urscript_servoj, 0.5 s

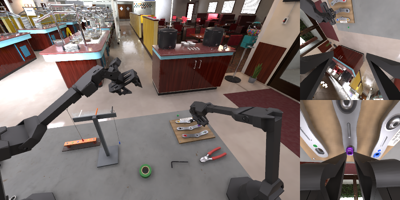R joints 21 26 95 -29 66 108, 498 -398 40, 12 -43 -89, 96 28 -1, 13. L joints 47 22 45 1 65 47, 461 31 364, 49 -56 -67, 16 81 -56, 66. Camera -73 -6 684, 80 -6 -59, -7 -100 0
servoj([0.3696, 0.4463, 1.6500, -0.5115, 1.1467, 1.8907]) # right
rq_move(205) # right
servoj([0.8231, 0.3806, 0.7938, 0.0241, 1.1299, 0.8252]) # left
rq_move(0) # left

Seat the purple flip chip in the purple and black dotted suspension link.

servoj([0.3711, 0.4601, 1.6329, -0.5113, 1.1544, 1.8907]) # right
rq_move(243) # right
